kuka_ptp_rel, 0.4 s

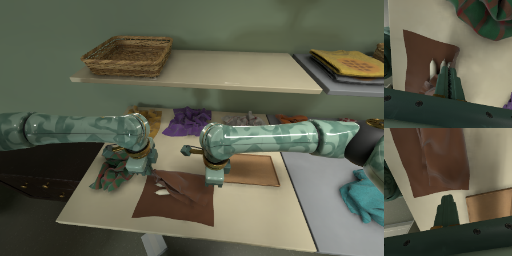R joints 83 19 -98 110 105 -99 32, 367 -33 923, -1 0 -100, 100 2 -1, 0. L joints 83 47 -98 121 102 -95 14, 380 185 924, 1 -1 -100, 100 0 1, 3. Torso joints 368. Base. Head 6 46. Camera 136 8 1406, 69 7 -72, 10 -100 0

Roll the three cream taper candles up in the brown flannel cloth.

R: PTP_REL {A1 -0.61, A2 -0.54, A3 -0.53, A4 0.32, A5 -0.93, A6 0.31, A7 0.90}
R: GRIP(13.0)
L: GRIP(6.1)
